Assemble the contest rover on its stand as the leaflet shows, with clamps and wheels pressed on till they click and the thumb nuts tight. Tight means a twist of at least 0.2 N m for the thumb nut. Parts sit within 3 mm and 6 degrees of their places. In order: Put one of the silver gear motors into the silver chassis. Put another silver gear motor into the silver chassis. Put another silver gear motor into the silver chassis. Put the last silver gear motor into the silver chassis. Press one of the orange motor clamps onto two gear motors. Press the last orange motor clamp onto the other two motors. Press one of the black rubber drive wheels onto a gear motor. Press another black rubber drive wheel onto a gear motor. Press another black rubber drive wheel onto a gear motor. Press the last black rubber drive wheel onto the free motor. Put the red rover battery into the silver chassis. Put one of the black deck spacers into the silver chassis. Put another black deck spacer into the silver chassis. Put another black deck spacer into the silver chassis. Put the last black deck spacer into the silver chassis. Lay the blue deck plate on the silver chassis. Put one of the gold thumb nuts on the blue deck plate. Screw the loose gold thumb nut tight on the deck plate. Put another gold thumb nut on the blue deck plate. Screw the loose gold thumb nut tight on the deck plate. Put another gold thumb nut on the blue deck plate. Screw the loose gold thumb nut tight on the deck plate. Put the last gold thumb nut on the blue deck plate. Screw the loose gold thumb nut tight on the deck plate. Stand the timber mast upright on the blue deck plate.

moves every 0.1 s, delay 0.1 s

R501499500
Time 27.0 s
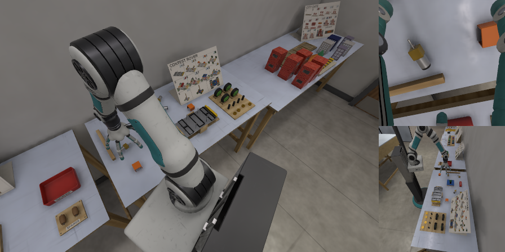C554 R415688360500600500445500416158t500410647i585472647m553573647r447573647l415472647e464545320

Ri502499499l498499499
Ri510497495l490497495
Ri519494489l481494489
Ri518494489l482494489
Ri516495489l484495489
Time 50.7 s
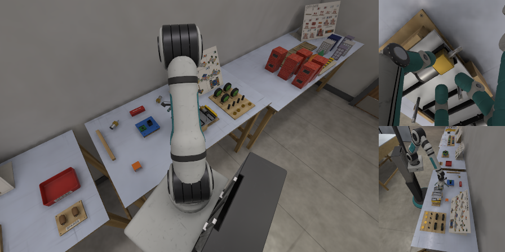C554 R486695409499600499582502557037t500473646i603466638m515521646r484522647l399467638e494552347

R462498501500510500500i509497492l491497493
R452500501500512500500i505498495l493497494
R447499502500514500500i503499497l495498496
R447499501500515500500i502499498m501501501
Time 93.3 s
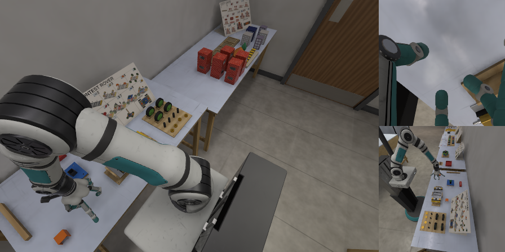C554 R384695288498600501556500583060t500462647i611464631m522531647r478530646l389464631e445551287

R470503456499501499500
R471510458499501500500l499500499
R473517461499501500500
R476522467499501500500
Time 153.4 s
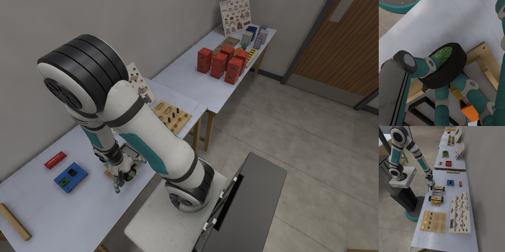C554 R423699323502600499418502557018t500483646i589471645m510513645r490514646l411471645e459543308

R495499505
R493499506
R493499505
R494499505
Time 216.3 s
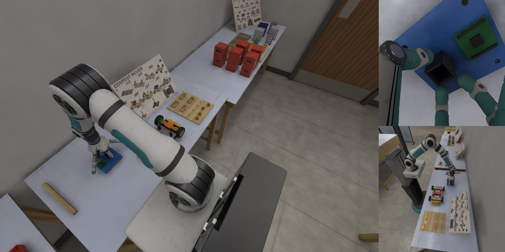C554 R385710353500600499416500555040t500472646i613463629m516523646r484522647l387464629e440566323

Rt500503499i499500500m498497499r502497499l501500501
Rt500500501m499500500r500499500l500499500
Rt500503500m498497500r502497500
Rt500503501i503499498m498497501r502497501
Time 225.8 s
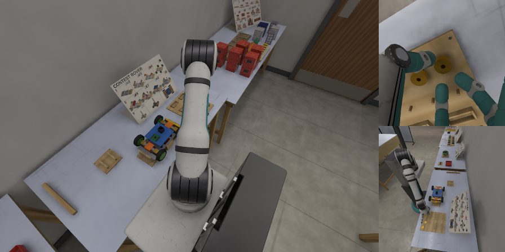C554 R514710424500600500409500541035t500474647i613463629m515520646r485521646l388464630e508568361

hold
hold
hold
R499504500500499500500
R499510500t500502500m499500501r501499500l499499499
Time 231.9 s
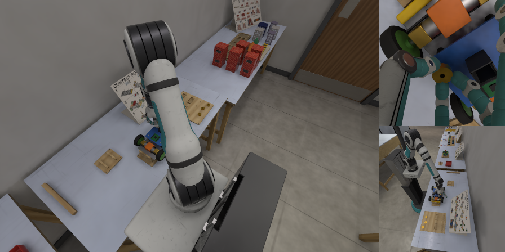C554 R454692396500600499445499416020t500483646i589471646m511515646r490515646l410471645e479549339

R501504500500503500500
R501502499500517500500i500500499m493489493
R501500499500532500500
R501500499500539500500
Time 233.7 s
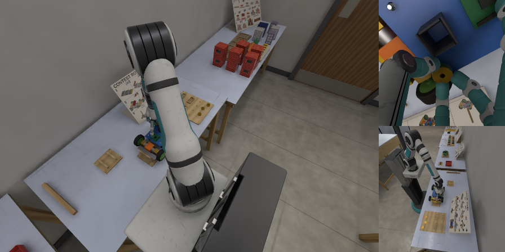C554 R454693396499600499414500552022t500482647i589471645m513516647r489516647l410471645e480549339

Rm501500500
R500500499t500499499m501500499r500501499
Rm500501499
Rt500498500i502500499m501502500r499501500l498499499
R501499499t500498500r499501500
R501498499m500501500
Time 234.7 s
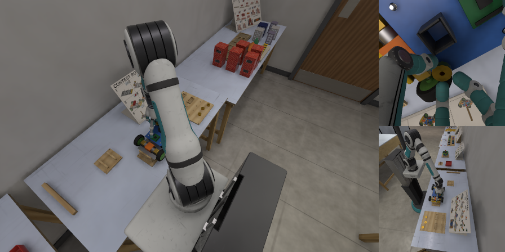C554 R454691396499600499414500552028t500479646i601468639m513518646r488518646l400467639e480548338

R500496499501478499500t500503501m497497501r502496501
R501498500500459500500
R501499500500451500500t500505500m497495500r503495500
R501499499500450500500m498497499r502497499
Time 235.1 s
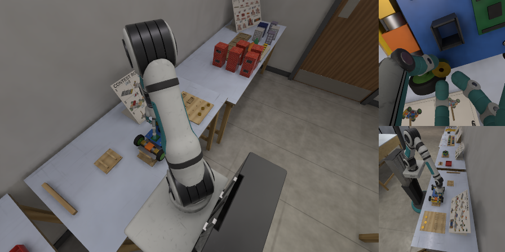C554 R454689396500600500401500512022t500481647i612464630m511516647r489515647l388463629e480547337

R500499499500449500500t500505498i499500501m497496498r503496498l501500501
R501499499500449500500t500501500i501500500m499498500r501498500l499500500
R501500499500449500500t500502499m499498499r501498499
R501499499500450500500t500506497i497501502m497496497r503496497l504501503
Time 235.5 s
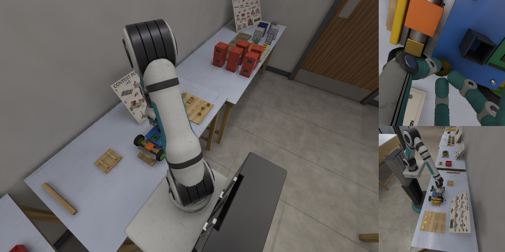C554 R454689396500600500420500440014t500485646i613463629m509512646r492512646l387463629e480547337

R501499499500450500500t500501500i499500500m499500500r500499500l501500500
R501499499500449500500t500503499i500499500m498497499r502497499l500500499
R501499499500449500500t500506497i499500500m496495497r504495497l500501500
R500500500500453500500t500498501i504499496m500501501r499502501l495499496
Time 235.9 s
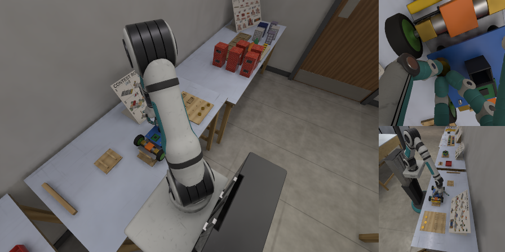C554 R454689395500600500485500401008t500488645i609464633m507510645r493509645l392465634e480547337

R501502500500471500500m501503502l496499496
R501505499500493500500t500495503i503499498l497499497
R501504499500521501500l496498496
R501503499500542501500i504499496l496498496
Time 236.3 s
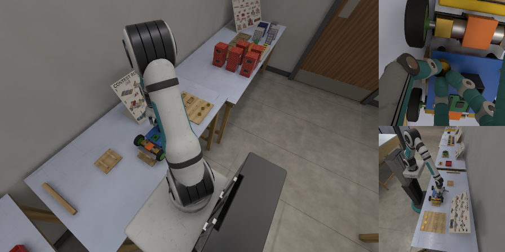C554 R454690396500600500515500401010t500486646i609465633m508510646r492510645l393466634e480548338

R501503499500552500500i504499496l496498497
R500503499500554500500m501503502r499502502l496499496
R500503499500554500500m501504502
R501503499500553500500
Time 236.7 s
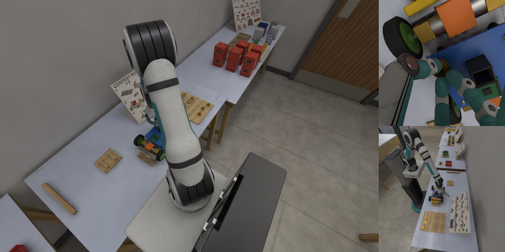C554 R454690396500600500443500418010t500486646i612464629m508509645r493510646l389464631e480548338

R501503499500553500500m500505502r498503502
R501503499500554499500
R501503499500554499500m500506502r497503502
R501503499500553500500
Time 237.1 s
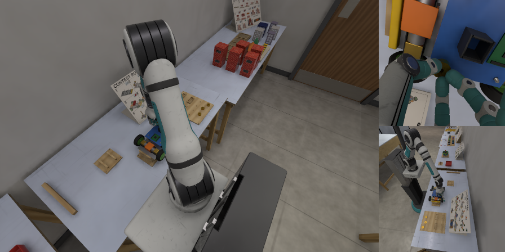C554 R454690396500600500401500483010t500486646i613464629m508510646r493511646l388464629e480548338

R501503499500553500500m500506502
R501503499500554500500m501506503r497503503
R501503499500554500500r496502503
R501503499499554500500
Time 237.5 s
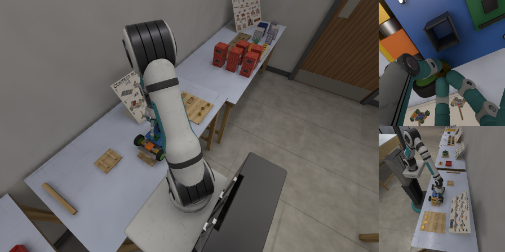C554 R454690396500600501419500559011t500486646i613464629m508511646r493511646l387464629e480548338

R501503499499553500500
R501503499500553500500r496503502
R502503499500554500500r495503502
R502503499499554500500m501503501
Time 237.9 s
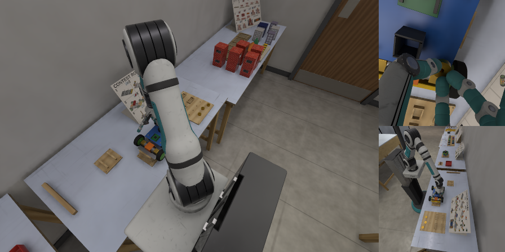C554 R453690396500600501485499599013t500486646i613464629m509514648r493511646l387464629e480548338

R502503499499553500500m500498499r494503503
R502503498500553500500m499496498
R502502498500554501500
R501502497500554501500r493504504
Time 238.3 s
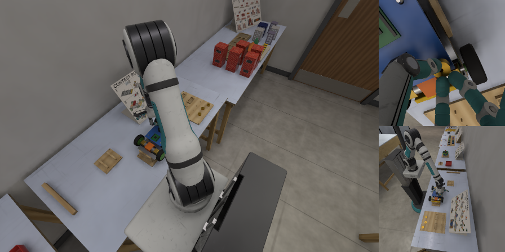C554 R454690396500600501560499580012t500486646i613464629m509513647r493511646l387464629e480548338

R501503497499554500500
R501503498499553500500m500499500r492504504
R501503498500553500500
R501503497500554500500
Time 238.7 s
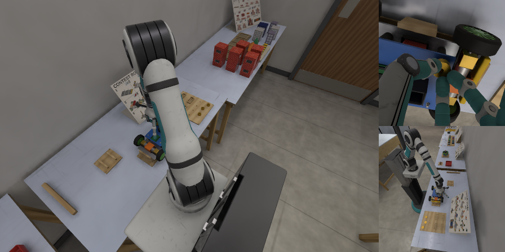C554 R454690396500600500599500513012t500486646i613464629m509512647r493511646l387464629e479548338

R501503497500554501500r492504504
R501503498500553501500
R500503498500553500500r491504504
R500503498500540500500
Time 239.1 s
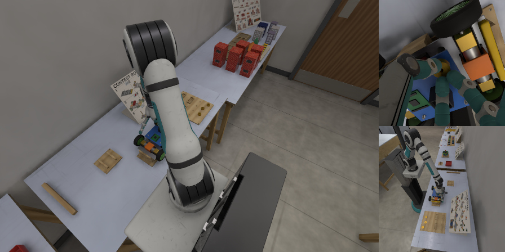C554 R454690396500600500579500439012t500486646i613464629m509511647r493511646l387464629e479548338

R500503498500519500500
hold
Rr490505504
hold
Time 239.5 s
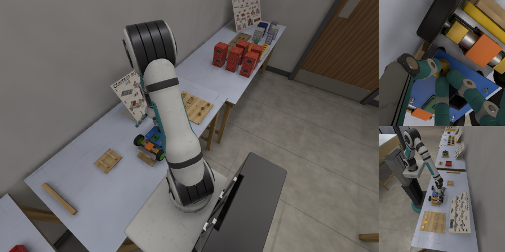C554 R454690396500600500561500420011t500486646i613464629m509511647r493511646l387464629e479548338

R500501498
R500498498r490505505
R500497498500487500500
R500497499500465500500r503499499
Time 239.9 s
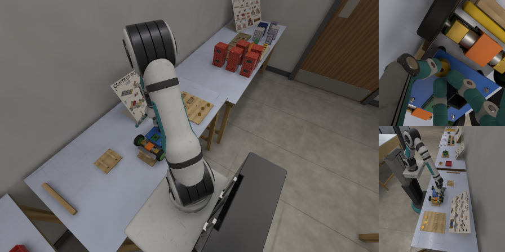C554 R454690395500600500562500422017t500486646i613464629m509511647r484514650l387464629e480548337

R501499500500452500500r507497497
R501499500500448500500r508497496
R501499499500448501500
R501499499500448501500r502499499
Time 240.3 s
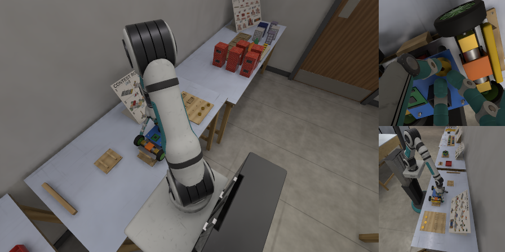C554 R454690396500600500598500482013t500486646i613464629m509511647r491512647l387464629e480548337

R501499499500448500500
R501499500500448500500
R501499500500448500500
R501500499500448500500
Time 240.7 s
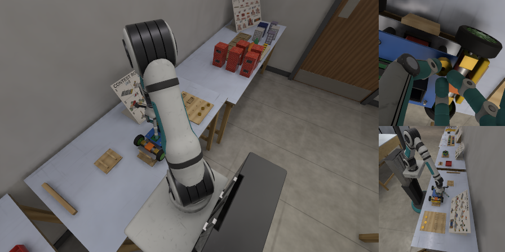C554 R454690396500600500582500557013t500486646i613464629m509511647r492512647l387464629e480548337

R501500499500447500500
R501499499500447500500
R501499499500448500500
R500499499500448500500
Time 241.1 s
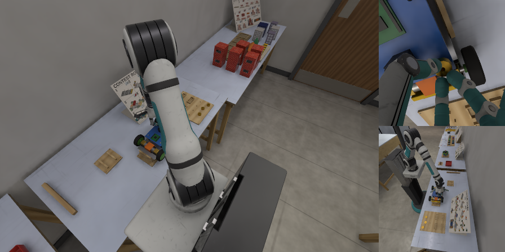C554 R454690395500600500516500599012t500486646i613464629m509511647r492512647l387464629e480547337

R500499500500448500500
R501499500500448500500
R501499499500448500500
R501499499500448500500
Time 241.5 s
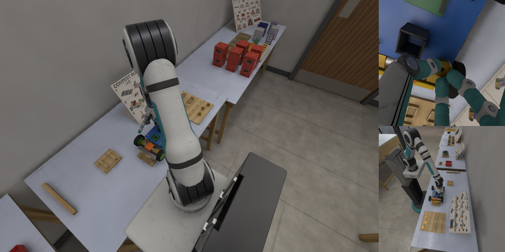C554 R454690396500600500441500581012t500486646i613464629m509511647r492512647l387464629e480547337

R501499499500448500500
R501500500500448500500
R500500500500447500500
R500499499500447500500
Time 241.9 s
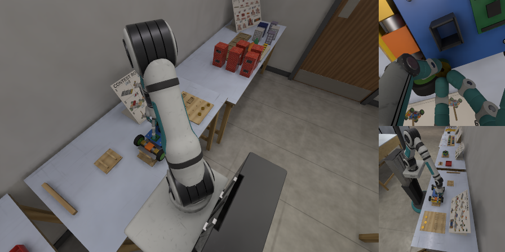C554 R454690396500600500401500515012t500486646i613464629m509511647r492512647l387464629e480548337

R501499498500448500500
R501499499500448500500
R501499500500448500500
R501499499500448500500
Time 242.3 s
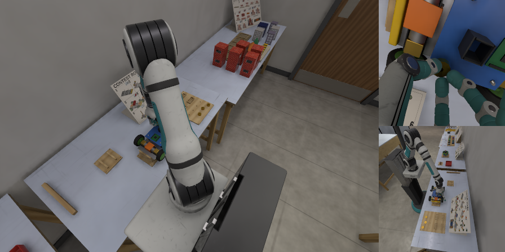C554 R454690396500600500420500439012t500486646i613464629m509511647r492512647l387464629e480548337

R501499499500448500500
R501499499500448500500
R501499499500448500500
R501501499500454500500
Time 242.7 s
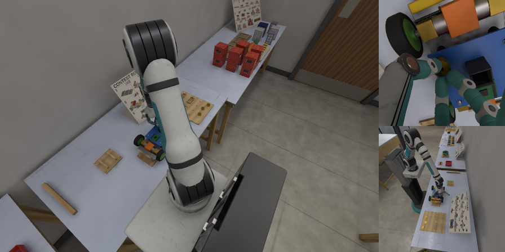C554 R454690396500600500487500401012t500486646i613464629m509511647r492512647l387464629e480548337

R501503499500474501500
R501505499500498501500
R501503499501526500500
R501502499500545500500
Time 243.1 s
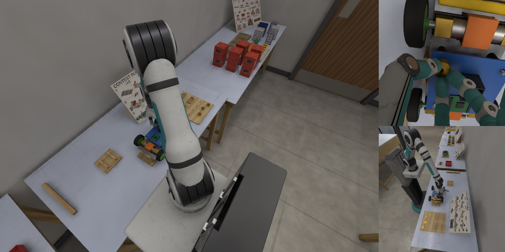C554 R454691396500600500512500401012t500486646i613464629m509511647r492512647l387464629e480548338

R500502499500552500500
R500502500500554500500t500499501m498503501
R500502500500554500500r499498500
R501502500500554500500m499503500r498498500
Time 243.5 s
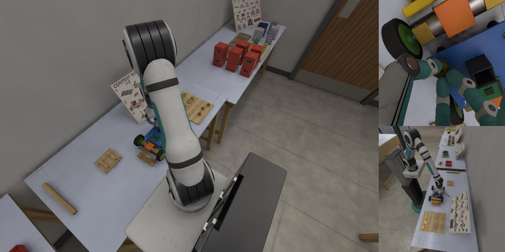C554 R454691396500600500440500420011t500487646i613464629m509510646r493513647l387464629e480548338

R501502499500553500500
R501502499500553500500t500498501r498497500
R501502500500554500500
R501502500500554500500m500499500
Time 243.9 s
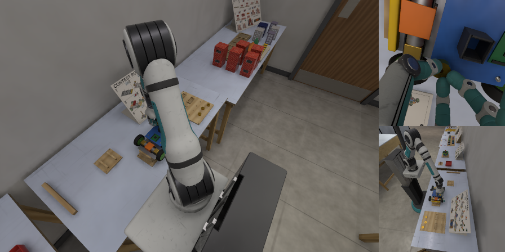C554 R454691396500600500401500487012t500487646i613464629m508512646r493513647l387464629e480548338

R502502499500553500500t500498501r497497500
R502502499500553500500t500498501
R502502499500554500500r497496499
R502502499500554500500
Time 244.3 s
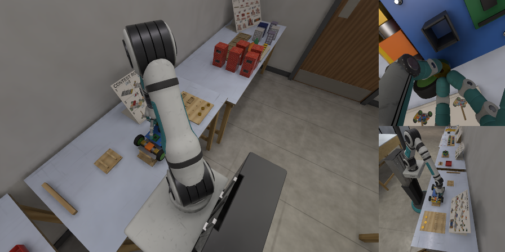C554 R454691396500600500421500562012t500487646i613464629m508512646r493512647l387464629e480548338

R502502498500553500500r497497499
R502502498499553500500t500497501r497497500
R501502498499554500500
R501502498500554500500r499498500
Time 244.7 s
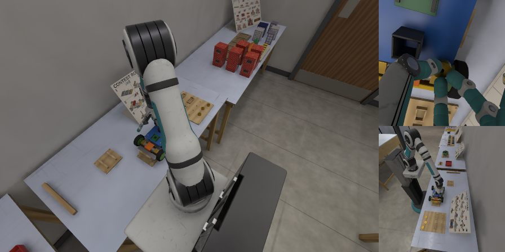C554 R454691396500600500489500599012t500486646i613464629m509511646r490510646l387464629e479548338

R501502498500553500500r500499499
R502501498500553500500r501500500
R501501498500554500500
R501501498500554501500t500500501m499502501r501500500
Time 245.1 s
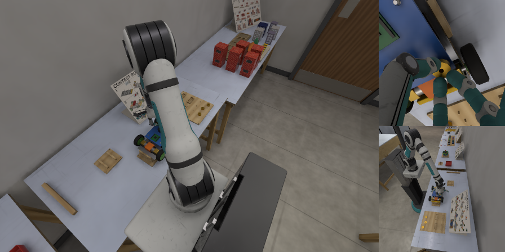C554 R454691396500600500563500578013t500484647i613464629m509510646r490510646l387464629e479548338

R501501498500553501500r501500500
R501502498500553500500t500501500
R501502498500554500500t500501499m498502500r501500500
R501502498500554500500t500502499
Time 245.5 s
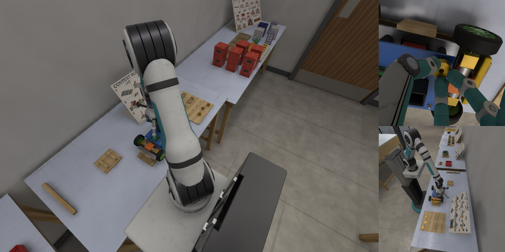C554 R454691396500600500600500509013t500484648i613464629m509511647r491511647l387464629e479548338

R501502498500553500500
R501502498500553500500
R500502499500552500500m499500500
R501502499500536500500m500499500
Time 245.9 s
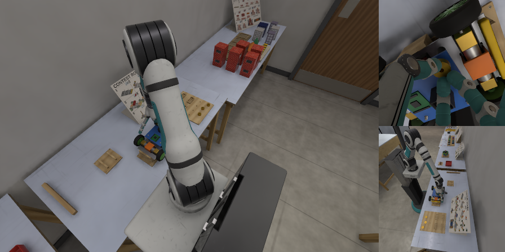C554 R454691396500600500577500436013t500486647i613464629m508512647r493512647l387464629e479548338

R501502499500515500500r498498500
hold
R501502499500501500500
Rr498498500
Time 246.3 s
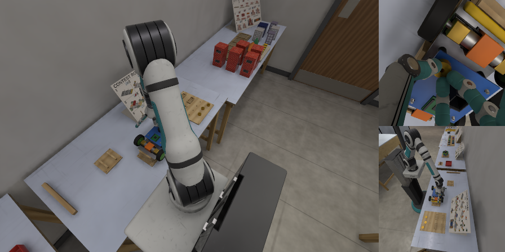C554 R454691396500600500561500421012t500486647i613464629m508512647r493512647l387464629e479548338

R501499499
R501497499500499500500m501499500
R501497499500483500500m500499500
R501497499500462500500r501501500
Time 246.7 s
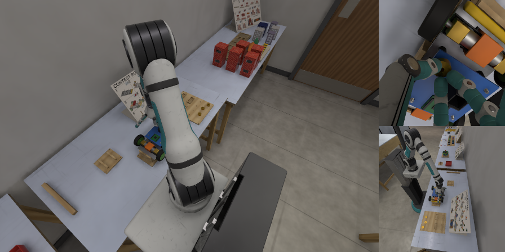C554 R454690396500600500569500427012t500486647i613464629m509511647r491510647l387464629e480548337

R501498499500451500500
R501499500500448500500
R501499500500447500500
R501499499500448500500
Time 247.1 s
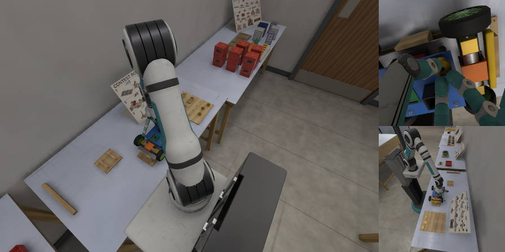C554 R454690396500600500600500496012t500486647i613464629m508511647r492511647l387464629e480548337

R501499499500448500500m500501500
R501499499500448500500
R501499500500448500500
R501500500500448500500
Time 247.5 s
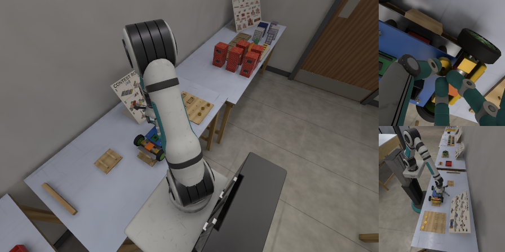C554 R454690396500600500573499568012t500486647i613464629m508512647r492511647l387464629e480547337

R500500500499447500500
R500499499499447500500
R501499499500448500500
R501499499500448500500
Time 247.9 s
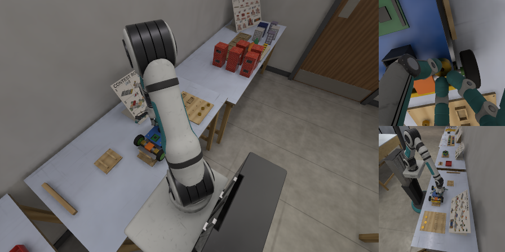C554 R454690396500600500502500600012t500486647i613464629m508512647r492511647l387464629e480548337

R501499499500448500500
R501499499500448500500
R501500499500448500500
R501499499500448500500
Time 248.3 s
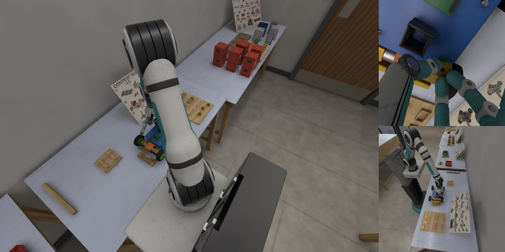C554 R454690396500600500430500572012t500486647i613464629m508512647r492511647l387464629e480548337

R501499499500448500500
R501499499500448500500
R500499500500447500500
R500499500500447500500
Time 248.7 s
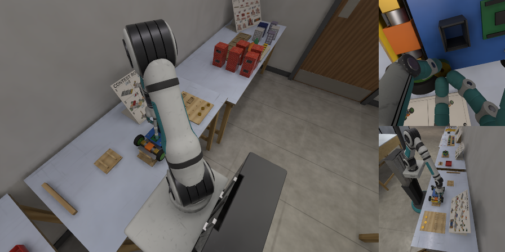C554 R454690396500600500400500501012t500486647i613464629m508512647r492511647l387464629e480548337

R501499499500448500500
R501500499500448500500
R501499499500448500500
R501499499500448500500
